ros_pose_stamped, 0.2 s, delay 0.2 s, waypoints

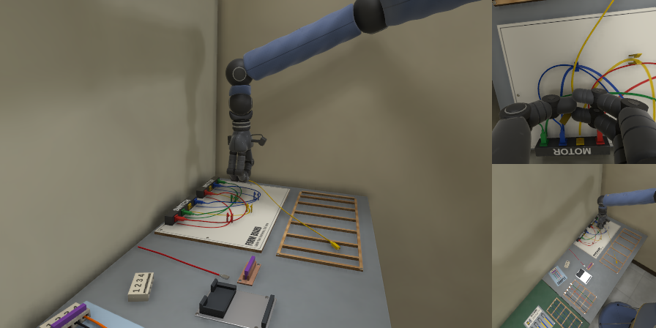R 646 -784 72, -6 -3 -100, 31 95 -4, 0, tips 0 -8 159, 15 7 160, -15 7 160. Base. Camera 538 330 446, 9 -96 -27, -99 -10 4
pose: {position: {x: 0.6458, y: -0.7839, z: 0.0724}, orientation: {x: -0.159, y: -0.987, z: 0.018, w: 0.029}}
gripper: {position: 0.0000}
thumb: {thumb_x: 0.0000, thumb_y: -0.0078, thumb_z: 0.1589}
index: {index_x: 0.0152, index_y: 0.0066, index_z: 0.1601}
middle: {middle_x: -0.0152, middle_y: 0.0068, middle_z: 0.1600}
base: {forward: 0.0000, left: 0.0000, turn_left: 0.000}

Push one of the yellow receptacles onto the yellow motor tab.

pose: {position: {x: 0.6935, y: -0.7920, z: 0.0433}, orientation: {x: 0.110, y: -0.990, z: 0.067, w: 0.051}}
thumb: {thumb_x: 0.0000, thumb_y: -0.0055, thumb_z: 0.1571}
index: {index_x: 0.0152, index_y: 0.0048, index_z: 0.1591}
middle: {middle_x: -0.0152, middle_y: 0.0041, middle_z: 0.1589}
base: {forward: 0.0000, left: 0.0002, turn_left: 0.000}
